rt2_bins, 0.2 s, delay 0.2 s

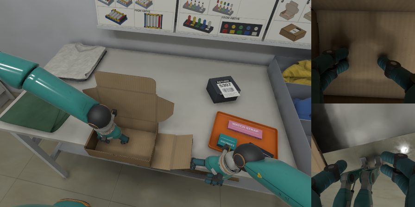R 383 -322 823, 10 34 -93, -24 -90 -36, 52, tips 0 -34 145, 12 35 146, -12 35 147. L 449 30 821, 20 4 -98, -2 -100 -4, 44, tips 0 31 145, 12 -30 147, -12 -30 146. Base. Camera 125 -212 1477, 64 14 -76, 20 -98 -1

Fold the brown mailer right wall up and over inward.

0 128 138 134 133 127 128 135 128 127 128 128 128 128 128 128 128 128 128 128 128 128 128 148 128 128 128 128 128 128 128 128 128 128 128 128
